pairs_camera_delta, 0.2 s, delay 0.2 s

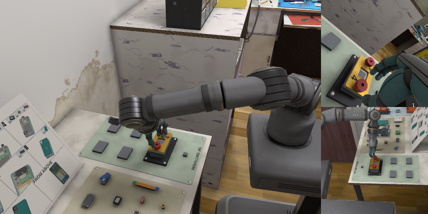R -15 102 818, 4 80 60, 51 -53 68, 38, tips 8 20 103, 20 70 106, 4 70 106. Base. Camera 660, -4 -80 -60

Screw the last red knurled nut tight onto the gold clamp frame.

position x=+7 y=-32 z=-25 rotation rx=+0.0 ry=+0.1 rz=+0.0 grip=+13 thumb thumb_x=+4 thumb_y=-11 thumb_z=+1 index index_x=-2 index_y=+1 index_z=+0 middle middle_x=+0 middle_y=+2 middle_z=+0 | base forward=+0 left=+0 turn_left=+0.0
